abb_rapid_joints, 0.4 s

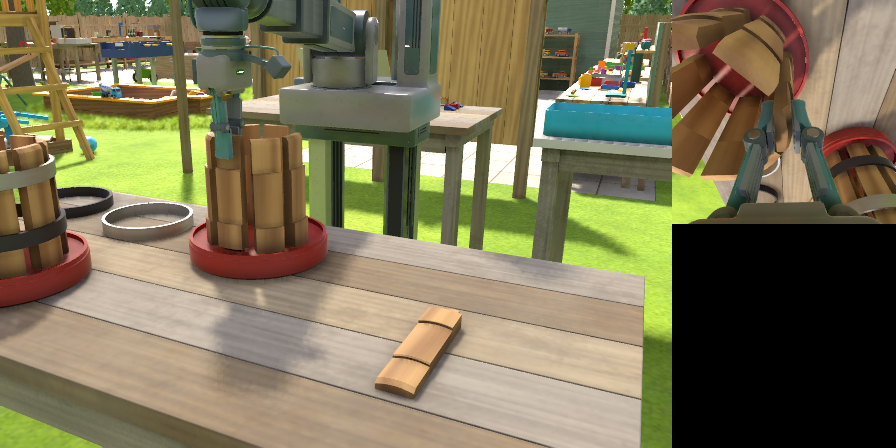R joints -11 96 132 134 0 -96 102, 759 135 195, 0 0 -100, 100 -1 0, 13. Torso joints 634. Base. Camera 1505 651 372, -86 -39 -32, -42 91 0
MoveAbsJ [-10.8,96.2,132.4,133.6,-0.2,-96.3,101.6], vmax, fine, tool0;
g_MoveTo 13.0;
Set_torso [633.7];
Set_base [0.0,0.0,0.0];

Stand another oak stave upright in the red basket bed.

MoveAbsJ [-10.8,95.6,132.1,133.3,-0.2,-95.7,101.6], vmax, fine, tool0;
g_MoveTo 29.2;
Set_base [0.0,0.2,0.0];
